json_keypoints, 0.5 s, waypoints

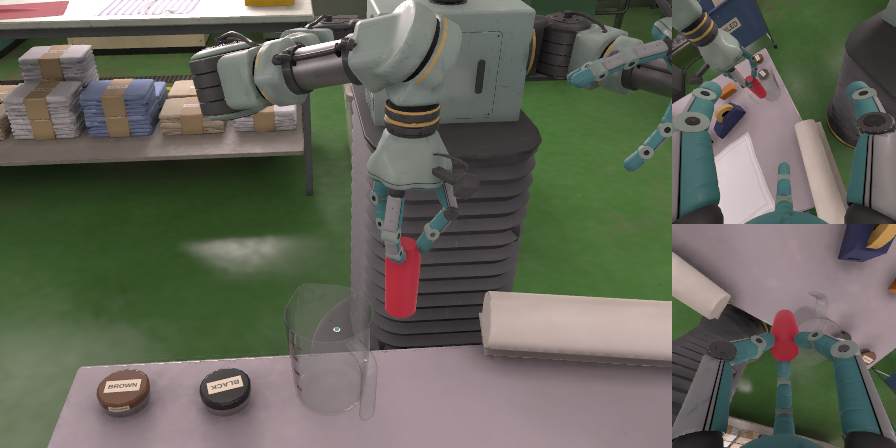R 545 -154 261, 1 0 -100, 1 -100 0, 29, tips 0 -21 146, 19 11 146, -21 12 147. L 469 91 399, -12 -78 -62, -99 6 11, 142, tips 0 82 147, 71 -41 147, -71 -41 147. Camera 1167 -278 677, -85 5 -53, 7 100 -1
{"right": {"points": [543.4, -154.3, 380.5, 544.6, -129.3, 260.6, 545.1, -178.1, 260.4], "thumb": [0.0, -20.7, 146.2], "index": [19.3, 11.2, 146.2], "middle": [-20.9, 12.2, 146.5]}, "left": {"points": [483.5, 184.1, 473.3, 388.8, 96.0, 408.1, 549.6, 85.9, 389.9], "thumb": [0.0, 82.0, 146.6], "index": [71.1, -41.0, 146.5], "middle": [-71.1, -41.1, 146.5]}}

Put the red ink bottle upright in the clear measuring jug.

{"right": {"points": [521.7, -250.5, 378.8, 522.7, -233.6, 258.8, 522.4, -268.1, 258.9], "thumb": [0.0, -10.1, 141.5], "index": [6.6, 4.2, 140.4], "middle": [-6.9, 3.2, 139.6]}, "left": {"points": [483.3, 183.4, 473.4, 388.7, 95.3, 408.0, 549.5, 85.3, 389.9]}}
